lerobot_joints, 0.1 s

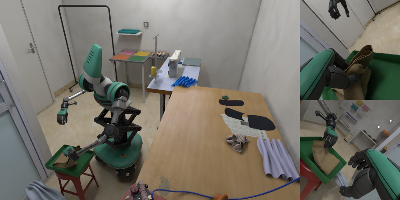R joints -31 37 28 129 96 -45 -63, 389 -269 682, 31 29 -91, 65 63 42, 57, tips 15 10 124, 21 83 125, 4 83 125, -12 84 122, -27 86 109. L joints 62 24 -71 57 124 -60 -101, 511 3 551, -8 -40 -91, 17 90 -41, 2, tips 29 -35 125, 18 -56 127, 5 -48 125, -12 -44 120, -28 -49 109. Torso joints 118. Base. Camera 946 1230 1731, -66 -55 -51, -63 77 -1
{"right_j1.pos": -31.0, "right_j2.pos": 36.6, "right_j3.pos": 28.0, "right_j4.pos": 128.7, "right_j5.pos": 96.0, "right_j6.pos": -45.2, "right_j7.pos": -62.9, "right_grip.pos": 60, "right_thumb_x.pos": 15.1, "right_thumb_y.pos": 10.3, "right_thumb_z.pos": 124.4, "right_index_x.pos": 20.6, "right_index_y.pos": 82.7, "right_index_z.pos": 125.5, "right_middle_x.pos": 4.0, "right_middle_y.pos": 83.0, "right_middle_z.pos": 125.2, "right_ring_x.pos": -12.5, "right_ring_y.pos": 83.6, "right_ring_z.pos": 121.8, "right_little_x.pos": -27.4, "right_little_y.pos": 85.8, "right_little_z.pos": 109.4, "left_j1.pos": 62.5, "left_j2.pos": 24.1, "left_j3.pos": -71.2, "left_j4.pos": 57.4, "left_j5.pos": 124.2, "left_j6.pos": -60.3, "left_j7.pos": -100.5, "left_grip.pos": 2, "left_thumb_x.pos": 28.7, "left_thumb_y.pos": -35.1, "left_thumb_z.pos": 124.9, "left_index_x.pos": 18.4, "left_index_y.pos": -55.8, "left_index_z.pos": 127.0, "left_middle_x.pos": 5.1, "left_middle_y.pos": -47.8, "left_middle_z.pos": 125.4, "left_ring_x.pos": -12.0, "left_ring_y.pos": -44.5, "left_ring_z.pos": 120.0, "left_little_x.pos": -27.6, "left_little_y.pos": -48.5, "left_little_z.pos": 109.4, "t1.pos": 118.4, "forward.pos": 0.0, "left.pos": 0.0, "turn_left.pos": 0.0}

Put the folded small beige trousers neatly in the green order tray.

{"right_j1.pos": -31.0, "right_j2.pos": 36.6, "right_j3.pos": 28.0, "right_j4.pos": 128.7, "right_j5.pos": 96.0, "right_j6.pos": -45.2, "right_j7.pos": -62.8, "right_grip.pos": 60, "right_thumb_x.pos": 15.2, "right_thumb_y.pos": 10.3, "right_thumb_z.pos": 124.4, "right_index_x.pos": 21.2, "right_index_y.pos": 83.0, "right_index_z.pos": 125.6, "right_middle_x.pos": 4.0, "right_middle_y.pos": 83.5, "right_middle_z.pos": 125.3, "right_ring_x.pos": -12.5, "right_ring_y.pos": 83.7, "right_ring_z.pos": 121.8, "right_little_x.pos": -27.5, "right_little_y.pos": 85.0, "right_little_z.pos": 109.4, "left_j1.pos": 59.8, "left_j2.pos": 24.6, "left_j3.pos": -70.1, "left_j4.pos": 54.7, "left_j5.pos": 128.4, "left_j6.pos": -60.6, "left_j7.pos": -105.9, "left_grip.pos": 0, "left_thumb_x.pos": 19.0, "left_thumb_y.pos": -67.1, "left_thumb_z.pos": 110.7, "left_index_x.pos": 19.5, "left_index_y.pos": -33.1, "left_index_z.pos": 118.1, "left_middle_x.pos": 4.8, "left_middle_y.pos": -40.6, "left_middle_z.pos": 120.8, "left_ring_x.pos": -12.1, "left_ring_y.pos": -44.5, "left_ring_z.pos": 120.1, "left_little_x.pos": -27.1, "left_little_y.pos": -49.3, "left_little_z.pos": 109.3, "t1.pos": 118.3, "forward.pos": 0.0, "left.pos": 0.0, "turn_left.pos": 0.0}
